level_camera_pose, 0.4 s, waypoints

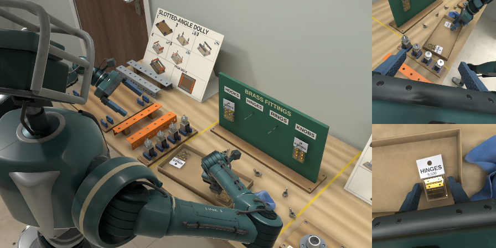R 67 1038 852, 18 94 28, 84 0 -54, 57. L -246 841 1104, 76 58 -30, -37 0 -93, 110. Base. Camera 1058, -4 65 76, 100 6 0
R517759463518594528584500446057 L439710526576558470463500407110 B500500500

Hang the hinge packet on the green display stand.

R517759463518594528584500446033
